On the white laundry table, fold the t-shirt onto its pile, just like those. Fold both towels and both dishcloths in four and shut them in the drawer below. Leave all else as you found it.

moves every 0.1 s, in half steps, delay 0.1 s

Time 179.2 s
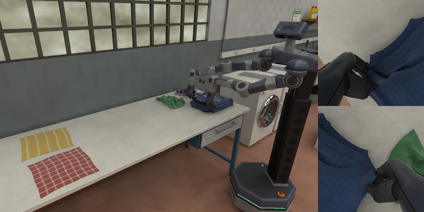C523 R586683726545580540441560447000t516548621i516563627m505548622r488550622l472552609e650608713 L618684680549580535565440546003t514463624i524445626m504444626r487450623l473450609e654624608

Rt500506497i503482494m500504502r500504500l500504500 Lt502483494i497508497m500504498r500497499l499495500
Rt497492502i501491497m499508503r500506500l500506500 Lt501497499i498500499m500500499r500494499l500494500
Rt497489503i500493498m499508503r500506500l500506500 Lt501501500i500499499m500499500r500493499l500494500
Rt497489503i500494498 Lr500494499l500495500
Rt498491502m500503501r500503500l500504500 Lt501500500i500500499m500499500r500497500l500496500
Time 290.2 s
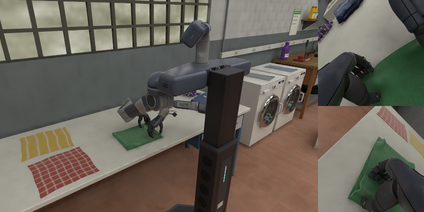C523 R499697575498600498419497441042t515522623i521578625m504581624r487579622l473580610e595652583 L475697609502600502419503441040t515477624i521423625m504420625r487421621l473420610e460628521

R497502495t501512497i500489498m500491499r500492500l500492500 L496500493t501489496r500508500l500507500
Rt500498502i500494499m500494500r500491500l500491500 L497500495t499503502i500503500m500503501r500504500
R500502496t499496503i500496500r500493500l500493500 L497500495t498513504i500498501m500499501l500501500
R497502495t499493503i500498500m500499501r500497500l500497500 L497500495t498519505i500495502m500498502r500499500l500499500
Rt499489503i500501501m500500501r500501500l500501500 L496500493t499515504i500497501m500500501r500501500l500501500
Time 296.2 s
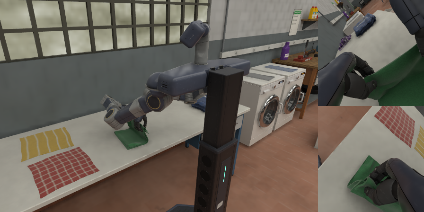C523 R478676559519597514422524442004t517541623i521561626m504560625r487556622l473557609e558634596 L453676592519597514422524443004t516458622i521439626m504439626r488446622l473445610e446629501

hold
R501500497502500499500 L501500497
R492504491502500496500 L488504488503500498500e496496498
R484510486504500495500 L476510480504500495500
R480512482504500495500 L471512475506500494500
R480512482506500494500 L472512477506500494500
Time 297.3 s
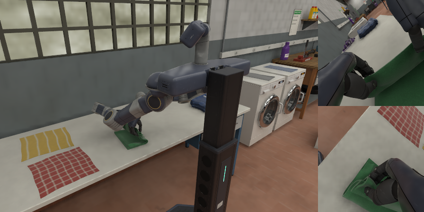C523 R470682553527594520424533444004t517541623i521561626m504560625r487556622l473557609e545630590 L442681585527594520424534444004t516457622i521439626m504439626r488446622l473445610e446630499

R487524487506500494500 L488524488505500492500
R492522491504500495500 L493520492504500495500
R499520494502500496500 L497518495503498498500
R502518496502500496500 L501516497503500498500
R503516498502500496500 L502516499502500496500
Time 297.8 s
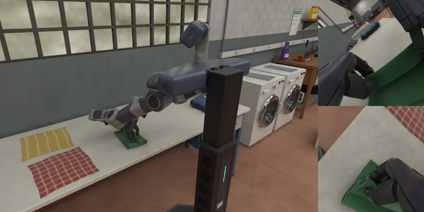C523 R466688551532592524427540445004t516541623i521561626m504560625r487556622l473557609e539629585 L439688582532591524426540446003t516457622i521438626m504439626r488446622l473445610e448630503

R502510499t503530484
L503500498
hold
hold
R504498500499500503500 L504496500498500504500
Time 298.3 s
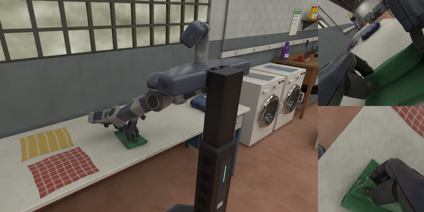C523 R466690551534591525427542446004t516541623i521561626m504560625r487556622l473557609e538629583 L439690582534591525427542446003t516457622i521438626m504439626r488446622l473445610e449628507

R504498502497500507500t502527487i499482493m501492497 L505496501497500507500t503476488i499521492m500511495
R504498502495500508500t501520492i499486495m501494498r501499500l500501500e512502512 L505496501495500508500t502483493i500517494m500508497r500500499l500499500
R503498501495500508500t500504498i500495498m500499499r501503500l500505500 L503496501495500508500t500499499i500507497m501503498r500495499l500494500
R503498501495500508500t499493501i500501500m500502500r500506499l500507500 L503496501495500508500t499509502i500500499m501499499r500492499l500492500
R502498503494500506500t498491501m500502500l500507500 L503498501494498506500t498510502r500493500
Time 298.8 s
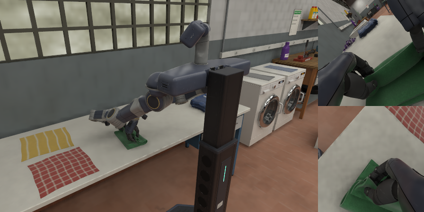C523 R466690551529593522425537444006t516540623i521561626m504561625r487558622l473558609e541630585 L439690583529593522425537445005t517459623i522438626m503439626r487444622l473443610e448629505

R502498503494500506500t498489501i500503499m500504500r500507499l500506500 L504498500494500506500t498512501i499497499m500496499r500493500l500493500
R502498503495502508500t499491500i500503499r500504500 L505498501495500508500t499509501i500497500m500497500
R502498503495502508500t500493500i500505500m500504500r500505500l500505500 L504496502495500508500t500508500i500495500m500495500r500495500l500494500
R503498501495500508500t500497500m500503500l500504500 L504496500495500508500t500503500i500496500r500496500l500496500
R504498502495500508500t500498500i500505500m500504500r500504500l500505500 L504496500495500508500t500502500i500495500m500495500r500495500l500495500
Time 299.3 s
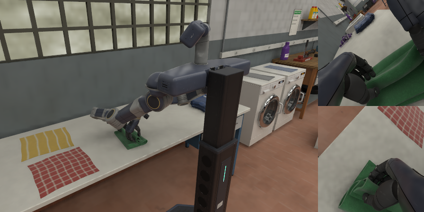C523 R466690552523596517423529443025t515526624i521565625m504566625r487566621l473567609e545633587 L438690583523596517423529443025t515474625i521435625m504435625r487434621l473432610e448629503

R502498503495500508500t500497500i500504500m500504500r500504500l500504500 L503498501495500508500t500501500
R502498503494500506500t500496500i500505500m500505500r500504500l500505500 L503498501494500506500t500503500i500496500m500496500r500496500l500495500
R502500503494500506500m500504500r500504500 L505498501496500505500i500497500m500497500r500497500e495490503
R503498501495500508500t500496500i500504500m500505500r500504500l500504500 L504498500497500507500t500505500i500495500m500495500r500495500l500495500
R503498498497500507500t500496500i500503500r500504500l500503500 L502496499495500508500i500497500m500497500r500497500l500497500
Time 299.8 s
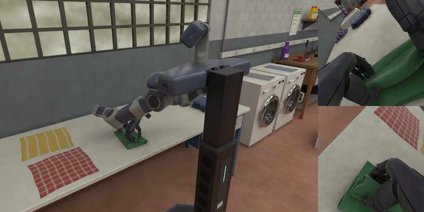C523 R465690552517598512421521442036t515522624i521572625m504572625r487573621l473575609e549636588 L438690583517598513421521442035t515478625i521428625m504428625r487428621l473425610e447628502

R502498499497500507500t500495500i500505500m500505500r500505500l500505500 L503496498495500508500t500506500i500495500m500495500r500495500l500495500
R503498501494500506500m500503500 L504496500497500507500t500503500i500497500m500497500r500497500l500497500
R504498500494500506500t501495500i500505500m500505500r500505500l500505500 L504498500496500505500t500505500i500495500m500495500r500495500l500495500
R504498500495500508500m500503500r500503500 L503496501494500506500i500497500m500497500r500497500l500497499
R503496501497500507500t500494500i500505500m500505500r500505500l500504500 L504496500495500508500t501506500i500494500m500494500r500494500l500495499
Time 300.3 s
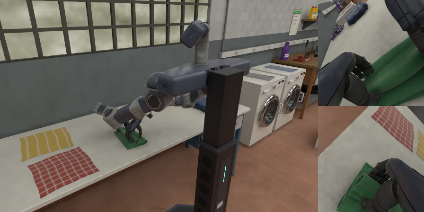C523 R465690552511599508420514441048t515516624i521578625m504579625r487579621l473581609e553638589 L438690583511599509420514441047t514484625i521422625m504422625r487421621l473419610e446628501

R503498501496500505500t500497500i500503500m500503500r500503500l500503500 L503496498495500508500t501503500i500497500m500497500r500497500l500497500
R502498499494500506500t500494500i500505500m500505500r500505500l500505500 L503498498494500506500t500506500i500494500m500494500r500494500l500497501
R503498501495500508500t500497500i500503500m500503500 L503498501496500505500t500503500i500497500m500497500r500497500l500497500
R503496501495500508500t500494500i500506500m500506500r500506500 L504498500497500507500t500506500i500494500m500494500r500494500l501497500
R504498500496500505500t500497500i500503500m500503500r500503500l500502499 L504496500495500508500l501497499
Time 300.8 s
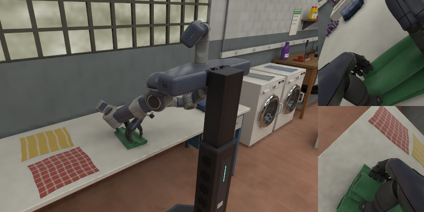C523 R465690552505600503420506441062t515508624i521585625m504585625r487586621l472589609e556641588 L438690583505600504420507441062t515491625i521415625m504415625r487414622l472413610e445627501

R503498498496500505500t500494500i500506500m500506500r500505500l500505498 L503496498495500508500t500506500i500494500m500494500r500494500l500496499
R502498499495500508500i500504500 L502496499496500505500l499495498
R503498501 L502498499498500504500i500498500m500498500
hold
hold
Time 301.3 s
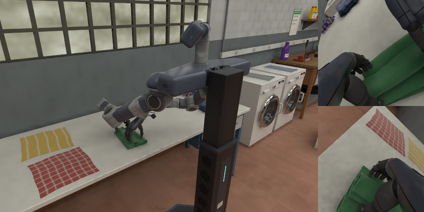C523 R465690552500600500420500441075t515502624i521592625m504592625r487592621l472593607e560643588 L438689583500600500420500441075t515498625i521408625m504408625r487407622l473409608e444626501

hold
R502500503491500512500 L507498500493500511500
R501502506483500522500 L513498502483500522500
R503502510481500526500e546530486 L518498503479500527500
R502502508481500526500e539526483 L515500502481500526500
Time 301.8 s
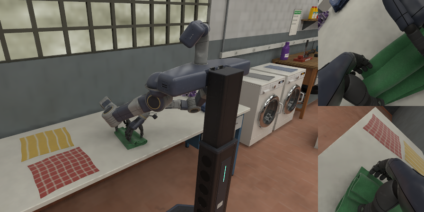C523 R465690552492599493420489441075t515502624i521592625m504592625r487592621l472594607e564646586 L438689583491599494420490441075t515498625i521408625m504408625r487407622l473409609e444624502

R493502500487500517500 L501500495489500516500
R485502490 L490500487
R482502483 L482502483
R482500483 L483502484500500500500
R484500486 L483502484
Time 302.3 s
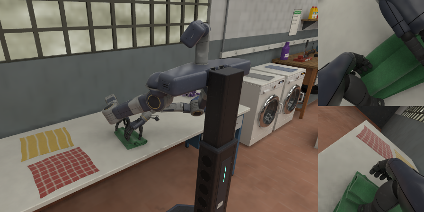C523 R461691551479596484423474442075t515502624i521592625m504592625r487592621l472594607e568649584 L437690581479597485422474443075t515498625i521408625m504408625r487407622l473409609e443622503

R484500486 L483500484e494494494
R483500484 L483500484
R480498482 L480498482
R477498481 L477496481
R479498480 L477496481
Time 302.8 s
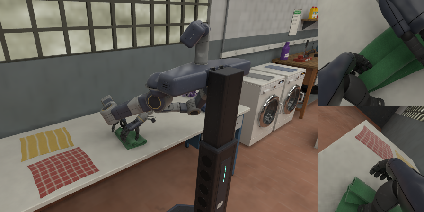C523 R456691547480597484422474442076t515501624i521592625m504592625r487592621l472594607e562648583 L432690577479597485422474443075t515498625i521408625m504408625r487407622l473409609e442622500

R480498482 L480498482
R480496482 L480498482
R480496482 L480498482
R480498482 L481496484
R481498484 L482496483
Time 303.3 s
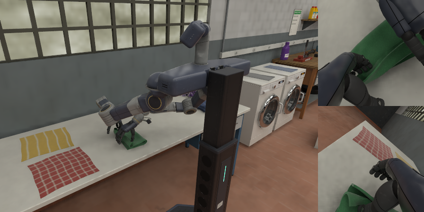C523 R449691542480597484422474442076t515501624i521592625m504592625r487592621l472594607e554645581 L425690572479597485422474443075t515498625i521408625m504408625r487407622l473409609e441622498

R483498484 L482498483
R483498484 L481498484
R481496484 L482496485
R481494484 L481492484
R482490483 L480490482e493488497
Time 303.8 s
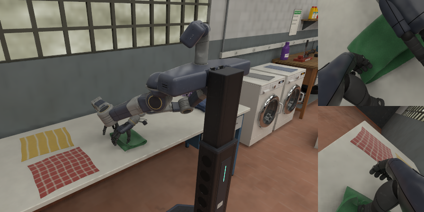C523 R443690538480597484422474442076t515501624i521592625m504592625r487592621l472594607e548643579 L419690568479597485422474443075t515498625i521408625m504408625r487407622l473409609e440621496

R482488483e474482495 L481488481e492486495
R482484485 L483484484
R494460494 L496460493
R507434503 L507434503
R513422506 L513422506
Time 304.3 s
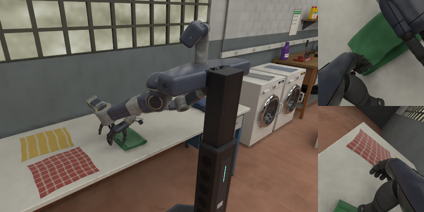C523 R438685534480597484422474442076t515501624i521592625m504592625r487592621l472594607e543639578 L414685564479597485422474443075t515498625i521408625m504408625r487407622l473409609e438618493

R520424509500502500500t500501500r500499500l500499501 L515426502500498500500t500501500r500501500l500498499
R543448525501514495500t500506500i500497500m500498500e530492538 L522448489503486498500t500496500i500503500m500502500e489488467
R567470541504526491500t500502500i500498500r500498500 L526470477509474495500t500498500i500502500r500502500l499498500
R580480547503530489500t500505500i500497500 L531480470510468494500t500495500i500503500m500502500
R584482550502532487500t500501500i499500500r500498500l500498501 L532480469510468494500t500499500i500501500m500502500r500502500l499499500
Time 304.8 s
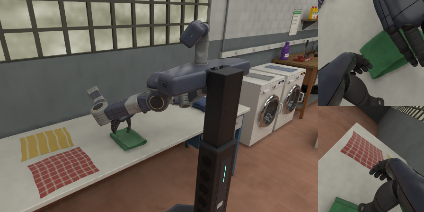C523 R447669540481597488416477451070t515505624i521590625m504591625r487591621l472593608e550637588 L418669563482597486428477434072t515496625i521410625m504409625r487408622l473410609e435615484

R582482551503532486500t500499500i500499500m500498500 L531480470509468492500t500497500i500503500r500502500
R582482551504532488500t501500500m501500500r500498500l500498501 L532482471509468492500t500499500i500501500m500502500r500502500l500502501
R582482551504532488500t500505500i500497500m500499500e558514511 L531482470510470494500t500496500i500502500e515520440
R582482551503532486500t500502500m500497500r500498500l500498500 L531482470510470494500t500499500m500502500r500502500
R582482551503532486500t500504500i500497500m500498500l500499500 L531482470509468492500t500497500i500503500
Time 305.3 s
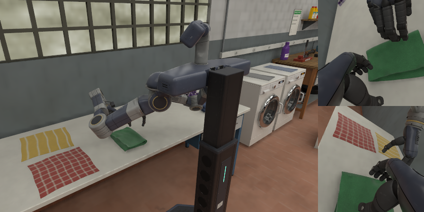C523 R470664555488599495403487479067t515507624i521588625m504590625r487588621l472590609e569643591 L427664555492599492451489414066t515493625i521413625m504412625r487411622l472410609e438622465

R582482551503530486500t500499500m500497500r500498500l500499500 L533482470509468492500t500500499i500501500m500502500r500502500l501502500
R582482551503530486500t500503500m500499500 L531480470509468495500t500497500i500502500m500501500r500502500
R576484548502530487500t500499500m500498500e542502503 L530482472509472495500t500501500i501500500m500501500
R547492527502518492500 L520488483505484497500i500499500
R517498508 Li500499500
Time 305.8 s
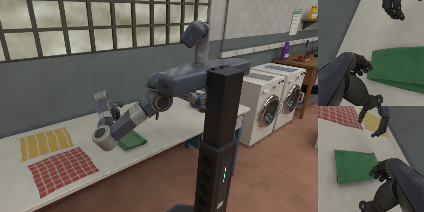C523 R492659569498600499400498509061t515510624i521585625m504586625r487586621l472589609e583646591 L435659547499600500478500402061t515491624i521415625m504414625r487414621l473412609e446629450

R503500501501500497500
hold
R502500499 L502500499500500500500
L503498498 B501496500
B503490500
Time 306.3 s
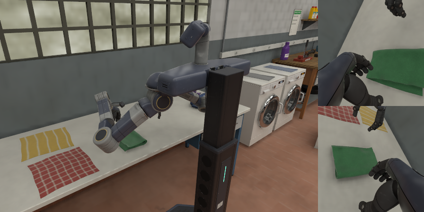C523 R494659570500600500401500511062t515508624i521585625m504586625r487586621l472589609e584646591 L436659546500600500480500402063t515492625i521414625m504414625r487414622l473412609e447629450

B506483500
B509476500
B511469499
B513463499
B515458499
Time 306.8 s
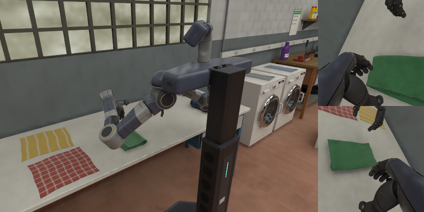C523 R499659579500600500401500511062t515508624i521585625m504586625r487586621l472589609e590646601 L442659556500600500480500402063t515492625i521414625m504414625r487414622l473412609e453629460

B516452499
B518447499
B520444500
B521441499
B521437499
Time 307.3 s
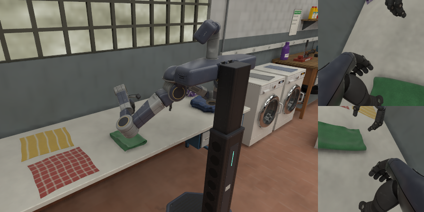C523 R515659604500600500401500511062t515508624i521585625m504585625r487586621l472589609e605646626 L457659580500600500480500402063t515492625i521414625m504414625r487414622l473412609e468629484

B522435499
B523434499
B523434499
B523434499
B523435499
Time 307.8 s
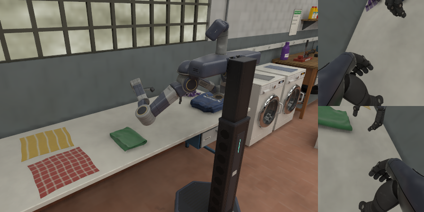C523 R536659637500600500401500512062t515508624i521585625m504585625r487586621l472589609e626646658 L478659613499600500479500402063t515492625i521414625m504414625r487414622l473412609e488629517

B522436499
B521439499
B520442499
B519446499
B517451499
